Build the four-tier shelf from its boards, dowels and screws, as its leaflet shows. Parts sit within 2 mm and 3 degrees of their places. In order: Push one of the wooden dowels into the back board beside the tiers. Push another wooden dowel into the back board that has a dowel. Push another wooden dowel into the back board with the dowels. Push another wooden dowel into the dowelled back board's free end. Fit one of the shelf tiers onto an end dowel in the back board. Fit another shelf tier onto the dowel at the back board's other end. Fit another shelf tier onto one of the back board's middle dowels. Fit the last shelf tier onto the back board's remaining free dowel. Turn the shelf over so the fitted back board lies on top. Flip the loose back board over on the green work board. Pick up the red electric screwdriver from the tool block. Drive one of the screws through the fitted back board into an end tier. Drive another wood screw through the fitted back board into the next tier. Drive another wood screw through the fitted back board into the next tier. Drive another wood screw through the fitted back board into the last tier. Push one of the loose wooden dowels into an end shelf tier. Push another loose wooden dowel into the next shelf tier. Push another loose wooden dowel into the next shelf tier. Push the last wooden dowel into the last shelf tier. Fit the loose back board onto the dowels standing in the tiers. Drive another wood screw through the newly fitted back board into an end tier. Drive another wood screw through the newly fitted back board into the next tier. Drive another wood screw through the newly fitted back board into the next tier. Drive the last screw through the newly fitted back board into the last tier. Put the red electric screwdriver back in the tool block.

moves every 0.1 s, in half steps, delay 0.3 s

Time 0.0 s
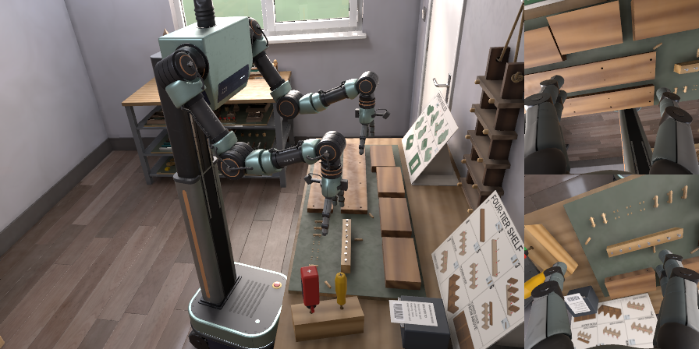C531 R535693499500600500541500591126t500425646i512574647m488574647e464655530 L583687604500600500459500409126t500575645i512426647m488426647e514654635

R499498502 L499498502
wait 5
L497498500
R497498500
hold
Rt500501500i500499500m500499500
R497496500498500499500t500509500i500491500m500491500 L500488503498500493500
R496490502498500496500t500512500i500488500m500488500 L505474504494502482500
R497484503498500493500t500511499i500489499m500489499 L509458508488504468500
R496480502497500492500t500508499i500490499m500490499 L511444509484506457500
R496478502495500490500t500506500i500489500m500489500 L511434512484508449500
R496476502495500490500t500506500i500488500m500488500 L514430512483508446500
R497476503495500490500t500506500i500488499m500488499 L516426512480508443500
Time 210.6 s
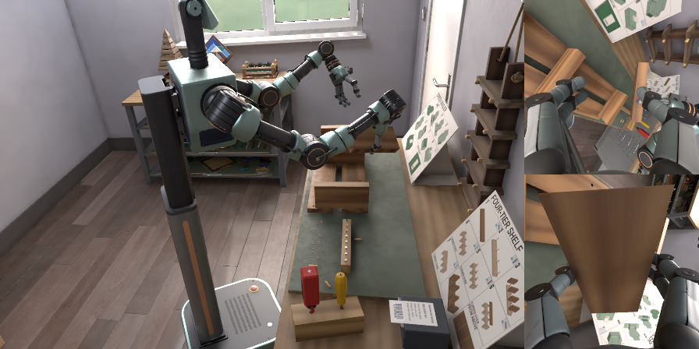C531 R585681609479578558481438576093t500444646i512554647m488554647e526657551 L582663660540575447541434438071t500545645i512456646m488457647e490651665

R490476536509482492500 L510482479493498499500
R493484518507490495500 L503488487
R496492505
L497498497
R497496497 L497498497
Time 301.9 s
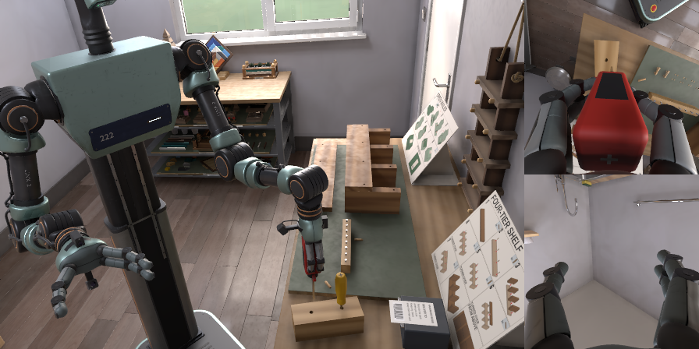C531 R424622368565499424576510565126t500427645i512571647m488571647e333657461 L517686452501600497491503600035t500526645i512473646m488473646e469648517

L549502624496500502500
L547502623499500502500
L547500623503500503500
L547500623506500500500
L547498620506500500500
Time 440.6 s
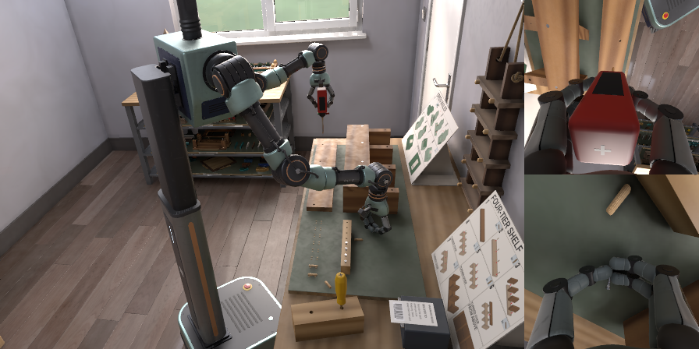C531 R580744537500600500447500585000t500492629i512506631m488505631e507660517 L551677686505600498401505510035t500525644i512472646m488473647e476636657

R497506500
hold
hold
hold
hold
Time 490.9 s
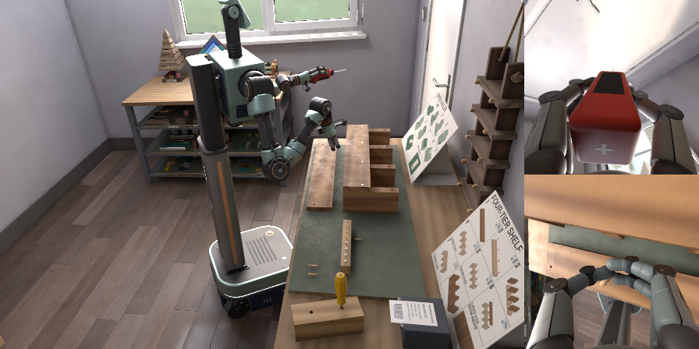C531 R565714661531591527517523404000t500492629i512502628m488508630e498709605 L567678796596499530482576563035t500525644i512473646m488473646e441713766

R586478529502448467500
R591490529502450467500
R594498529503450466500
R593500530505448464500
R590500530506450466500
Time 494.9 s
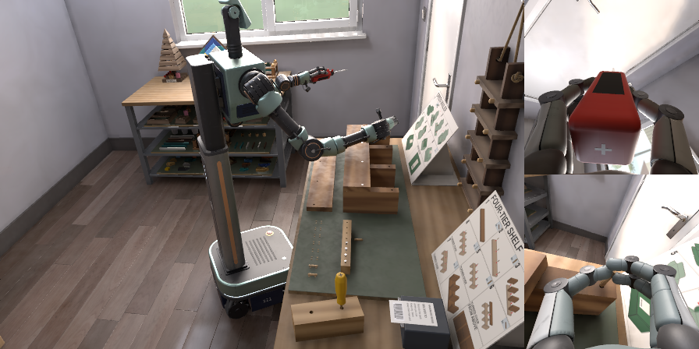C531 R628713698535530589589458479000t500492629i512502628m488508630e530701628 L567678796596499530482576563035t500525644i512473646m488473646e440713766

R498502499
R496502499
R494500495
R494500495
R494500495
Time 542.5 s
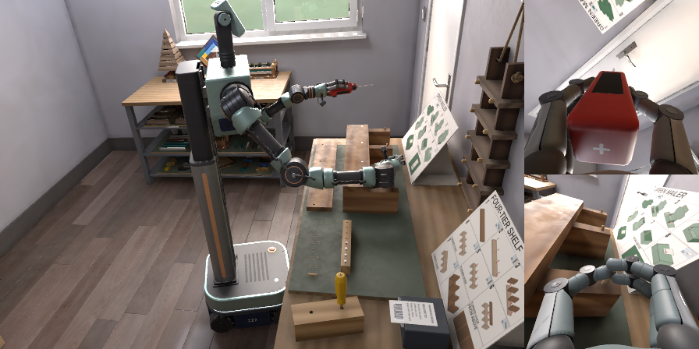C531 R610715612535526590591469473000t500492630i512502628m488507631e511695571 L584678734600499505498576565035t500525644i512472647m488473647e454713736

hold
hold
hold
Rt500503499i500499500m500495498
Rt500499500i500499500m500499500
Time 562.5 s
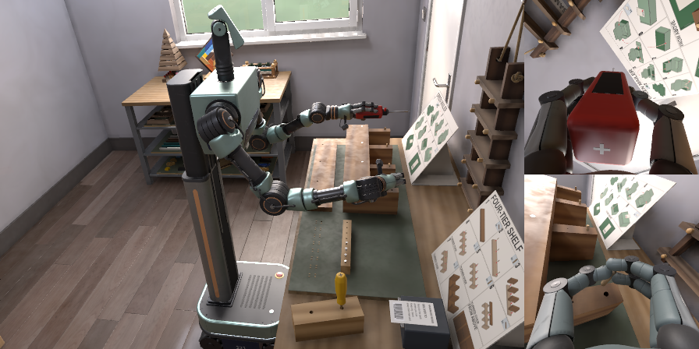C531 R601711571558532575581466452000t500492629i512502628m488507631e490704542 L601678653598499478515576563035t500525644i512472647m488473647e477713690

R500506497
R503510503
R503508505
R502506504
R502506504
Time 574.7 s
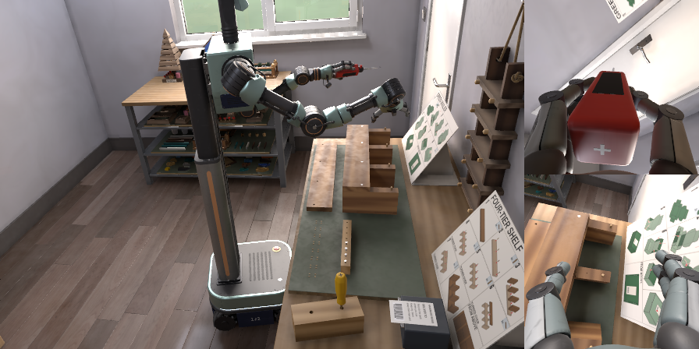C531 R618683656516573567598481498122t500430646i512569647m488569647e532662609 L590655738600499503499576565035t500525644i512473647m488473647e461691740

B510535530
B513549541
B515558548
B515562552
B514559551
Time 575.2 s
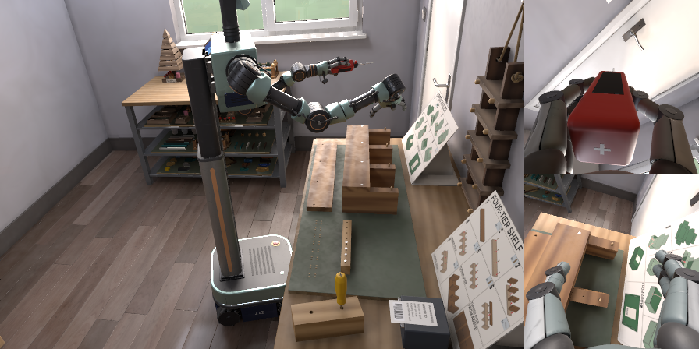C531 R621684679510571569598481506122t500430646i512569647m488569647e538661629 L587654758599499512493575565035t500525644i512473647m488473647e457691754

B512551544
B510539534
B507525522
B503511511
hold
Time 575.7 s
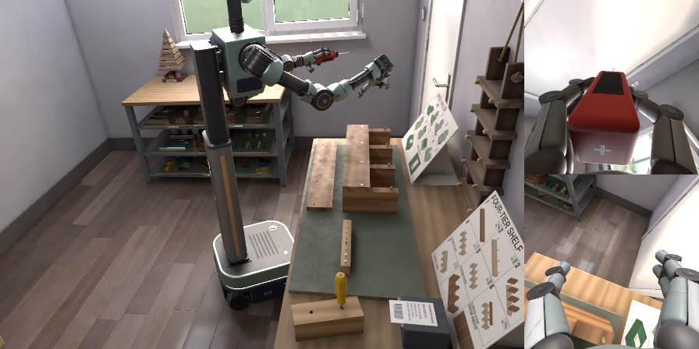C531 R618683739499573569596481522122t500430646i512569647m488569647e546662672 L572656812596499528483576563035t500525644i512473647m488473647e445691783

hold
hold
hold
hold
hold
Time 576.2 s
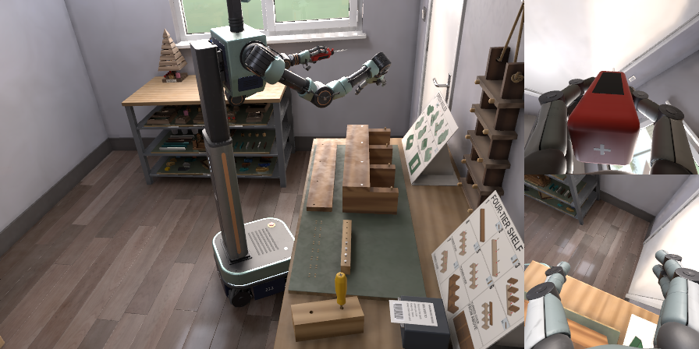C531 R618683743497572569595481524122t500430646i512569647m488569647e547662677 L570655814596498529482576563035t500525644i512473647m488473647e444691785

hold
hold
hold
hold
R484504478499502502500
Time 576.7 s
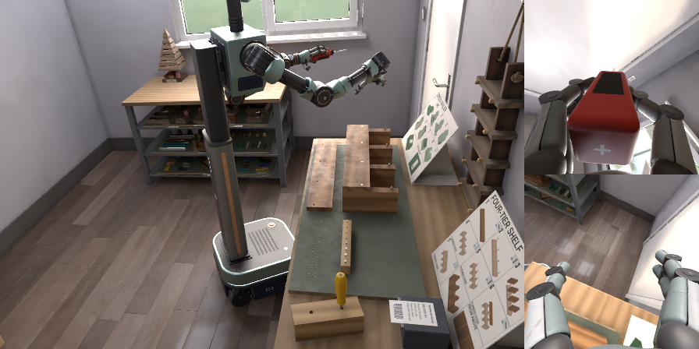C531 R618683744497572569595481524122t500430646i512569647m488569647e547662677 L570655815596499530482576562035t500525644i512473647m488473647e443691786

R468510454495504503500
R449518427492506506500
R438518412489508506500
R429524404488510505500
R423526399485512505500
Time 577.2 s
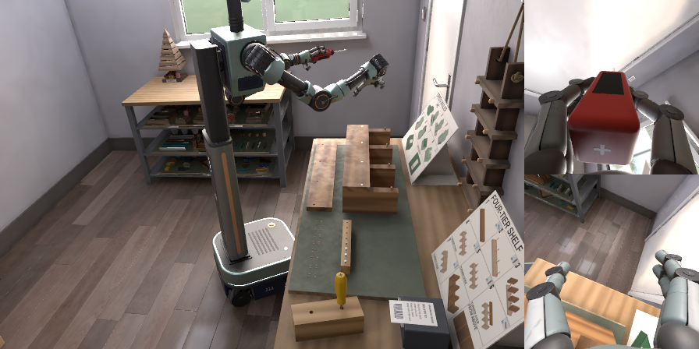C531 R612686736498574567596484522122t500430646i512569647m488569647e542668672 L570655816596499530482576562035t500525644i512473647m488473647e443691786

R420526399485512505500
R420526399483512504500
R422528401482514503500
R421530402480514504500
R416530404479514503500
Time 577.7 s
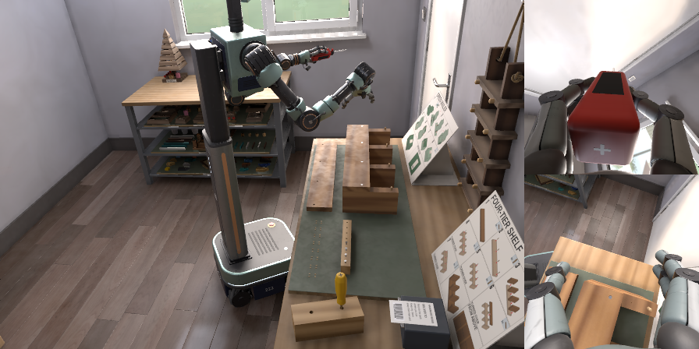C531 R593693711502582557599489513122t500430646i512569647m488569647e527683654 L570655815596499529482576563035t500525644i512473647m488473647e443691786

R415528408479512503500
R413530408476514503500
R413528411475514502500
R411530413472514502500
R413532414472514505500
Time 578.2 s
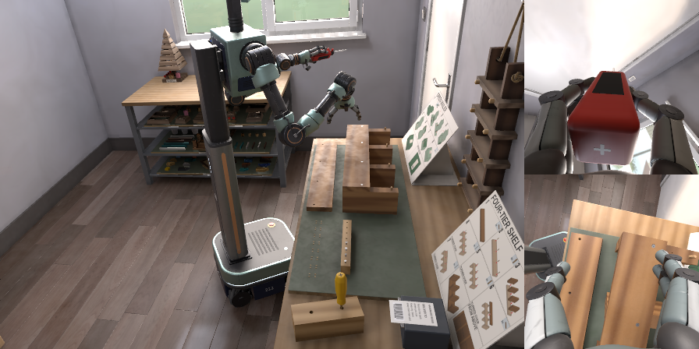C531 R572701686506592540600493501122t500430646i512569647m488569647e509686627 L570655815596499529482576563035t500525644i512473647m488473647e444691786

R420540409471514506500
R431548409471514509500
R449560406474516509500
R465570406475516510500
R480572419482512508500
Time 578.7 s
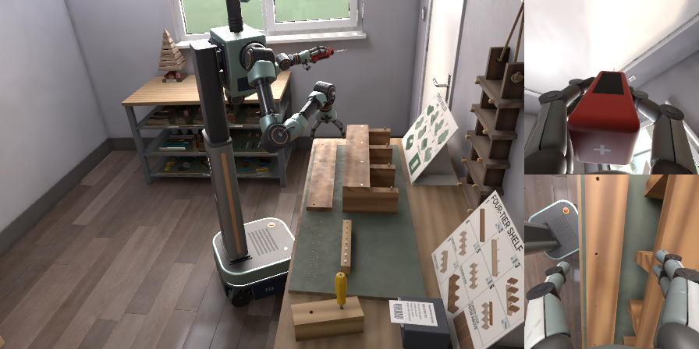C531 R551711663506599515599496490122t500430646i512569647m488569647e494672599 L570655815596498529482576563035t500525644i512473647m488473647e444691786

R490568441489508506500
R496558468493504502500
R495546490
R496524502
R497508500500500500500
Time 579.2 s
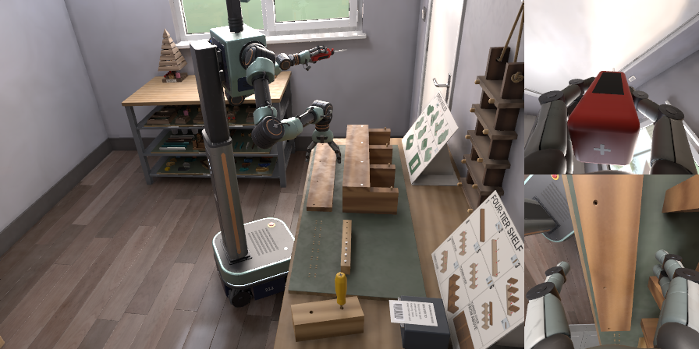C531 R546729645500600501598500481122t500430646i512569647m488569647e488664591 L570655815596499530482576563035t500525644i512473647m488473647e444691786

hold
hold
hold
hold
hold
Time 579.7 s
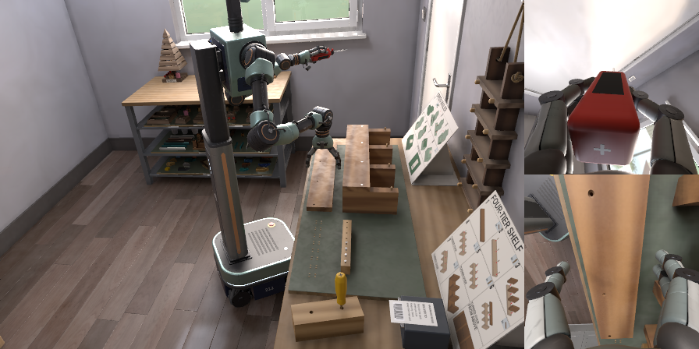C531 R546732645500600500598500481122t500430646i512569647m488569647e485667594 L570655815596499530482576563035t500525644i512473647m488473647e444691786

hold
R499498502
hold
hold
R497498500
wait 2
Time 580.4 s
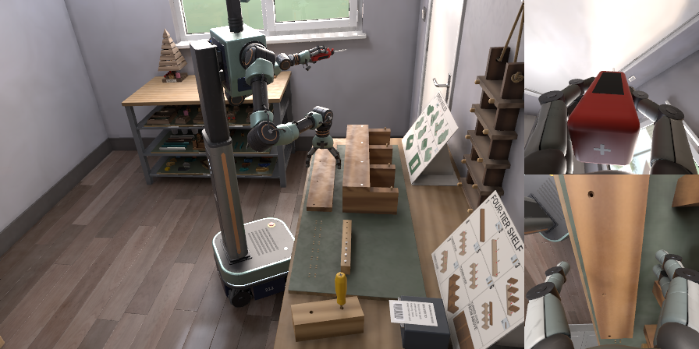C531 R546732645500600500598500481122t500430646i512569647m488569647e485667595 L570655815596499530482576563035t500525644i512473647m488473647e444691786

R500508500
R500520500
R499528502
R499528502
R499524502
R498520499
R498514499
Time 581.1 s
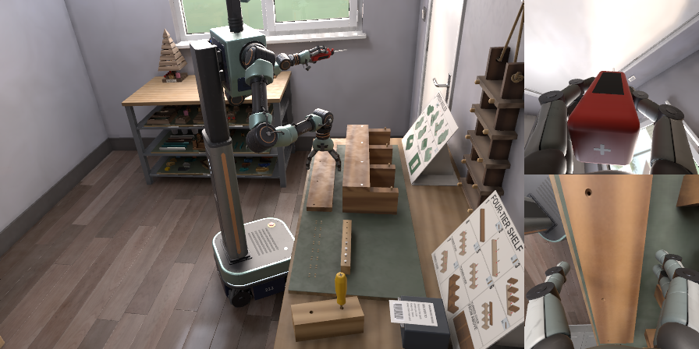C531 R546737645500600500598500481122t500430646i512569647m488569647e482672599 L570655815596499530482576563035t500525644i512473647m488473647e444691786

R498510499
hold
R497500500
hold
hold
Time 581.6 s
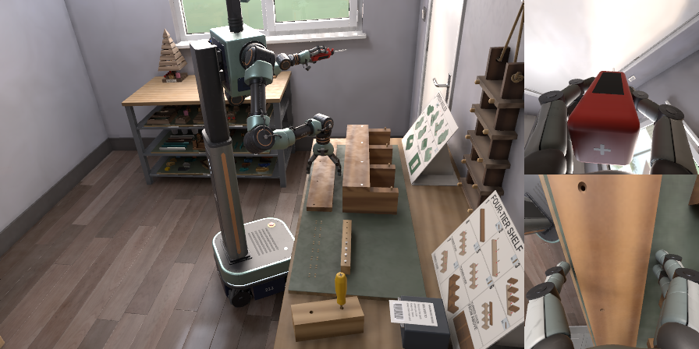C531 R546741645500600500598500481122t500430646i512569647m488569647e480674602 L570655815596499530482576563035t500525644i512473647m488473647e444691786

Rt500505500i500495500m500496500
hold
Ri500496500
Rt500502500i500496500m500497500
Rt500502500i500496500m500497500
Rt500502500i500496500m500497500
Rt500503500i500496500m500497500
Ri500496500m500497500
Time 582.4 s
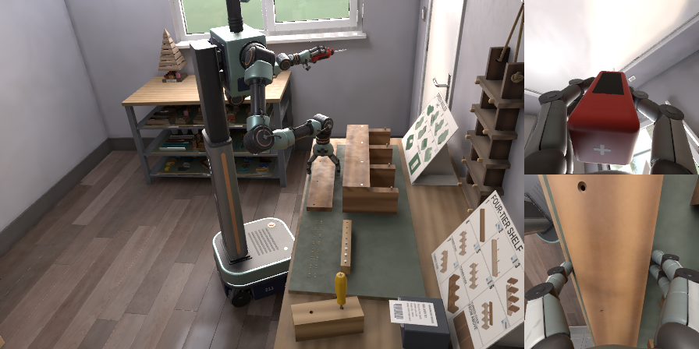C531 R546741645500600500598500481107t500437646i512560647m488562647e480674602 L570655815596499530482576563035t500525644i512473647m488473647e444691786

Rt500503500i500496500m500497500
Rt500503500i500495500m500497500
Rt500503499i500495500m500497499
Rt500503499i500501500m500497499
Rt500498500i500501500m500496500
Rm500495500
Rt500508501i500494501m500494501
Rt500525500i500482501m500483501
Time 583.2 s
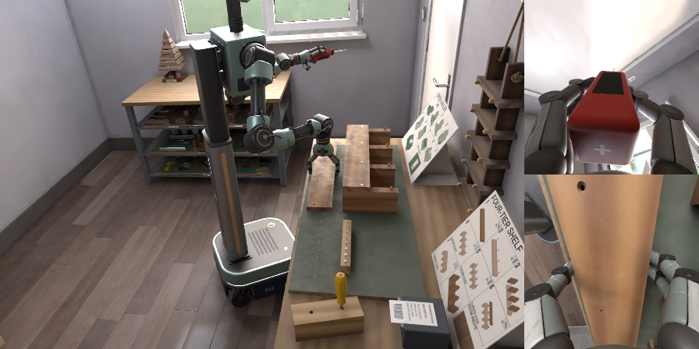C531 R546741645500600500598500481100t500440646i512557647m488556647e480674602 L570655815596499530482576563035t500525644i512473647m488473647e444691786

Rt500538496i500471499m500471499
Rt500541495i500468498m500467498
Rt500541494i500467497m500466497
hold
hold
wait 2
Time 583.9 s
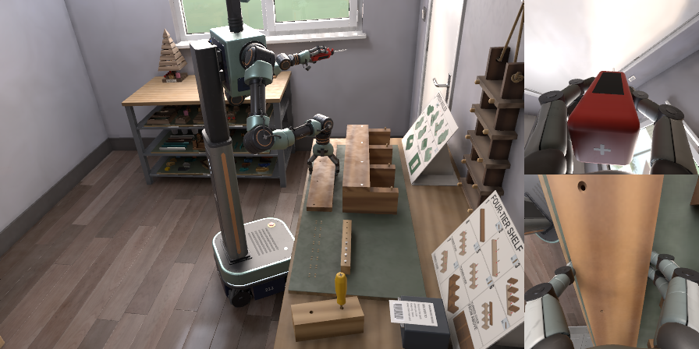C531 R546741645500600500598500481093t500444646i512555647m488555647e480674602 L570655815596499530482576563035t500525644i512473647m488473647e444691786

R498484499
R498466499
R500440500497498497500
R501418498494496492500
R507396501492492485500
R517390504490490481500
R543396505493492483500
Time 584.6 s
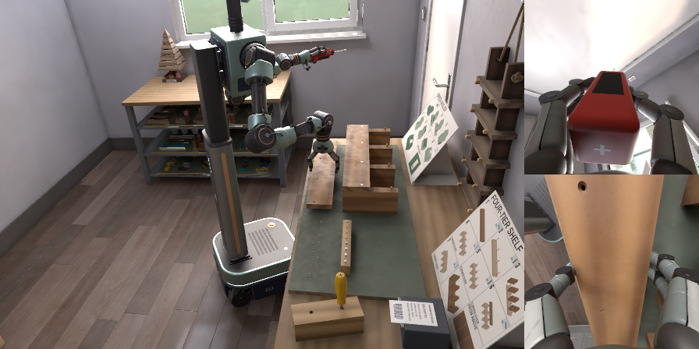C531 R547733645501600499598498481093t500444646i512555647m488555647e484668595 L570655815596499530482576563035t500525644i512473647m488473647e444691786

R574414503498494487500
R596438496501498496500
R607456489504500501500
R612470481507502504500
R613478473508504507500
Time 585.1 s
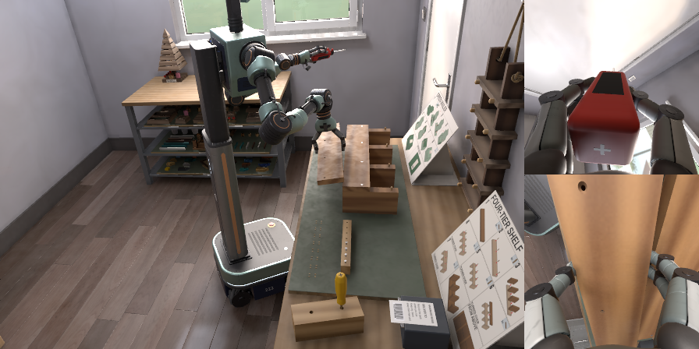C531 R559710645515599494598485488093t500444646i512555647m488555647e502656588 L570655815596499530482576563035t500525644i512473647m488473647e444691786

R608484469506506508500
R611486469503506508500
R613486468501506508500
R610486468499506510500
R593490472498506509500
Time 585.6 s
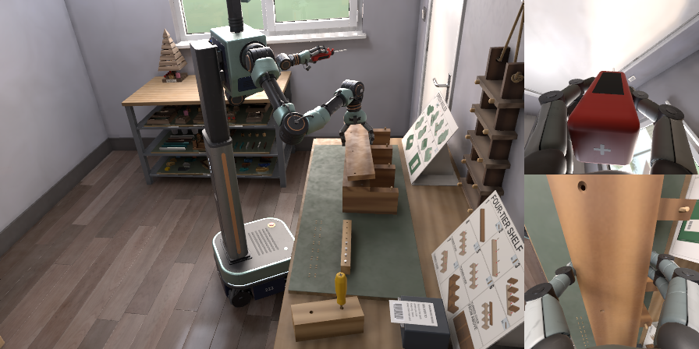C531 R588704639508600500598492484093t500444646i512555647m488555647e519666602 L570655815596499530482576563035t500525644i512473647m488473647e444691786

R572498478498504506500
R537514487499502502500
R512524495
R497518497
R496504499
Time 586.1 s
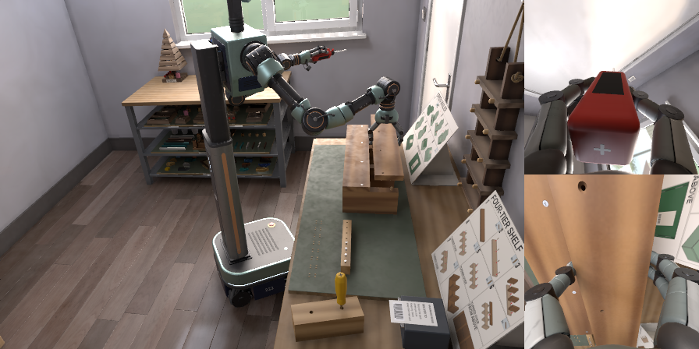C531 R612704632499600500598501480093t500444646i512555647m488555647e537666619 L571655815596499530482576563035t500525644i512473647m488473647e443691786

hold
hold
hold
hold
hold
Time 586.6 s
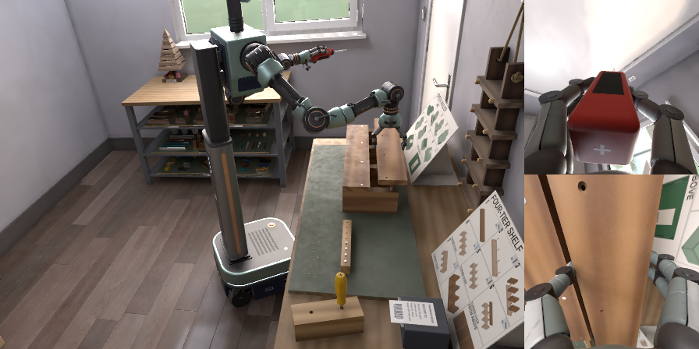C531 R613708632500600500598500480093t500444646i512555647m488555647e536667620 L570655815596499530482576563035t500525644i512473647m488473647e444691786

R493492502
hold
R496492502
hold
hold
hold
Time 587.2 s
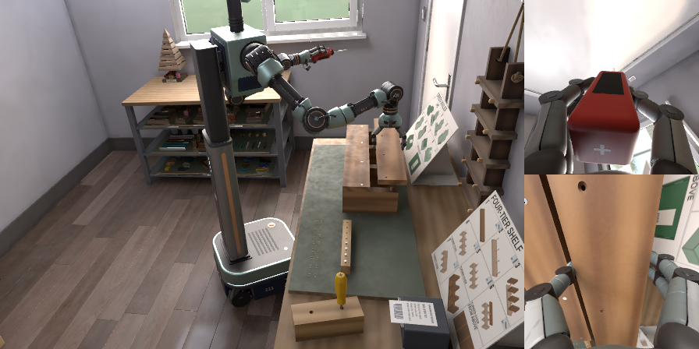C531 R613708632500600500598500480093t500444646i512555647m488555647e536667620 L570655815596499530482576563035t500525644i512473647m488473647e443691786

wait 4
R492494501500500503500
R485496503502500504500
R479498503502500507500
R475500502502500507500
R477502502502500507500
R483504501500500506500
R487502502500500506500
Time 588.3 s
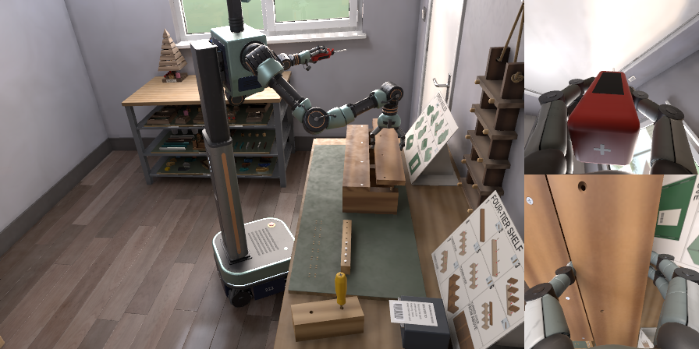C531 R610709632496600501598504480093t500444646i512555647m488555647e535668619 L570655815596499530482576563035t500525644i512473647m488473647e444691786

R490500502
R493498502
R496498502
R497498500
R497498500
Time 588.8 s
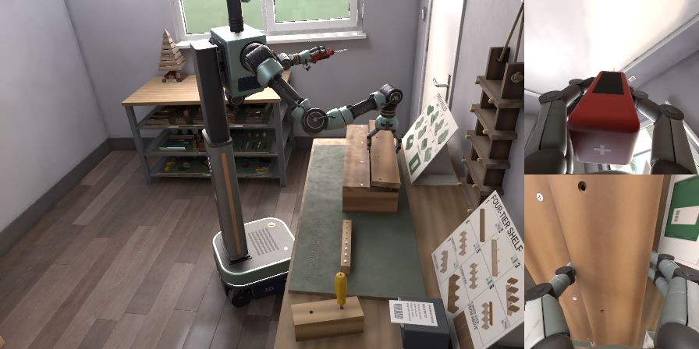C531 R607711633492600502598508480093t500444646i512555647m488555647e534668619 L570655815596499530482576563035t500525644i512473647m488473647e444691786

R497500500
R496500502
R496500502
R496500502
hold
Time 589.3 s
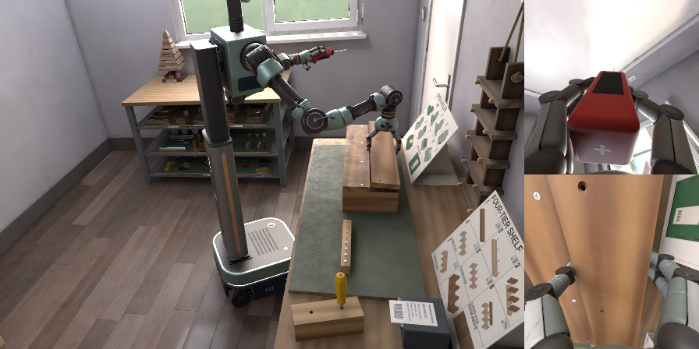C531 R607712633492600502598508480093t500444646i512555647m488555647e534669620 L570655815596499530482576563035t500525644i512473647m488473647e444691786

R496502502
R497502500500500503500
hold
hold
R497504503t500531498i500475499m500474499
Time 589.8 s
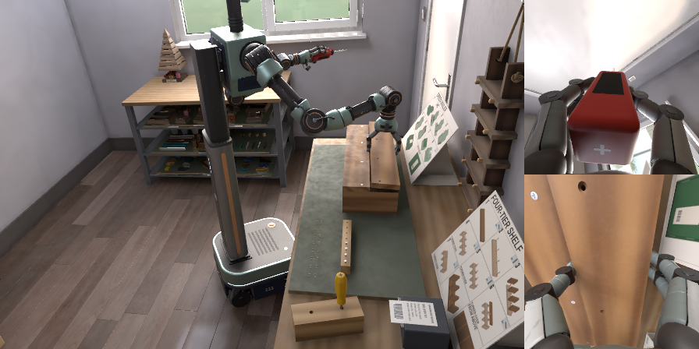C531 R607713632493600501598508480093t500444646i512555647m488555647e534669620 L570655815596499530482576563035t500525644i512473647m488473647e444691786

R497502503t500511501i500491501m500491501
Rt500499500i500501500m500501500
R496500502t500498500i500502500m500502500
R496498502t500498500i500503500m500503500
R497492500t500497500i500504500m500504500
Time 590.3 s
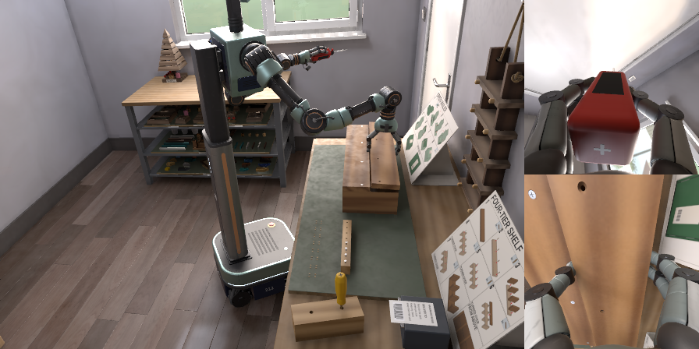C531 R607713632493600501598507480095t500443646i512555647m488555646e534669620 L570655815596499530482576563035t500525644i512473647m488473647e444691785

R497478500501500498500t500491499i500509500m500509500
R503462497501500496500t500493500i500506500m500506500
R522454493497500485500t500496500i500503500m500503500
R550450488494500471500t500501500
R568458485492500461500
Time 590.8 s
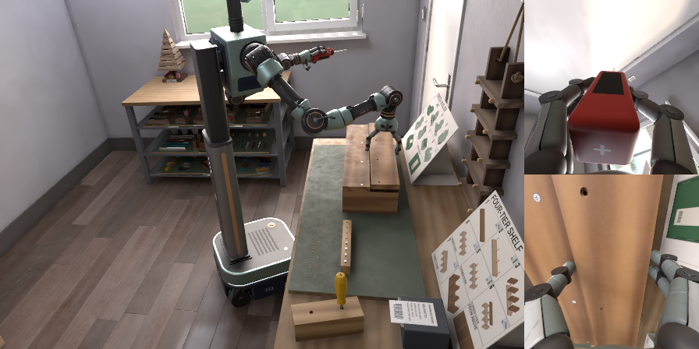C531 R607711633492600502598508480111t500436645i512563647m488563647e535668619 L570655815596499530482576563035t500525644i512473647m488473647e444691786

R576468486491498458500t500501500
R560490489493498468500
R539506492496498478500
R518510494498500487500
hold
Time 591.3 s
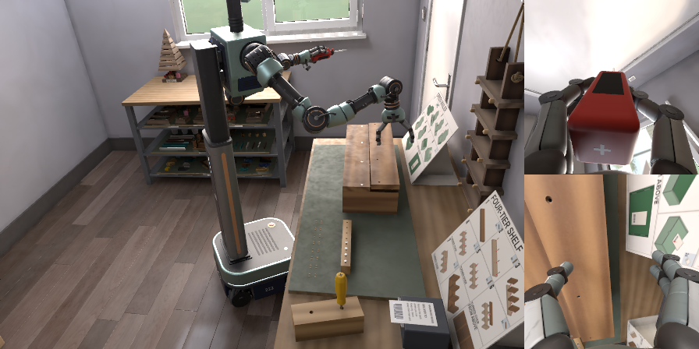C531 R623701630520598496596480481112t500435645i512564647m488564647e536666618 L570655815596499530482576563035t500525644i512473647m488473647e444691786

hold
hold
R497508500
R497520500
R496524502
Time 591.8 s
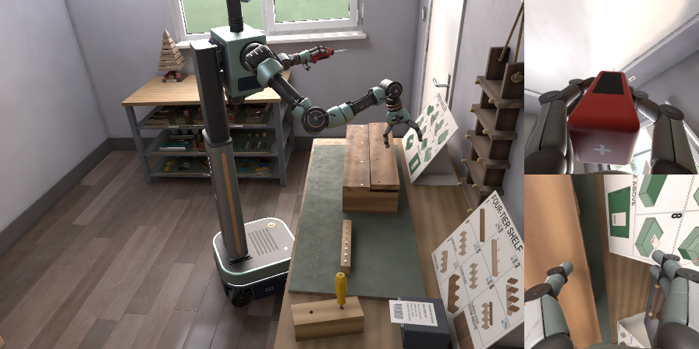C531 R627703629527596495594473481112t500435645i512564647m488564647e535667618 L570655815596499530482576563035t500525644i512473647m488473647e444691786

R497524500
R497532500500500497500
R500540500
R500546500t500498501
R501550498t500497501
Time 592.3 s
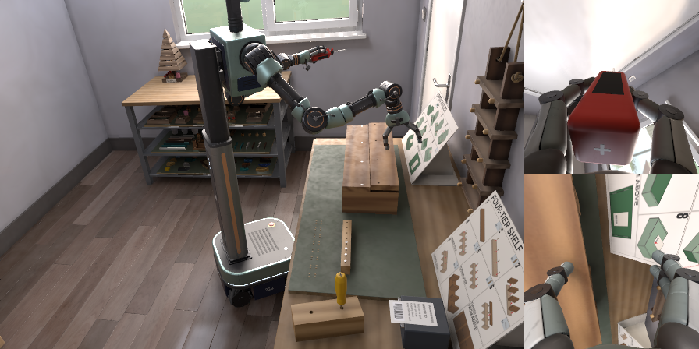C531 R627705629526596495595474482111t500436645i512564647m488564647e535667619 L569655815596498530482576563035t500525644i512473647m488473647e444691785

R501552498
R501554498t500496501
R501554498t500495501
hold
Rt500494501
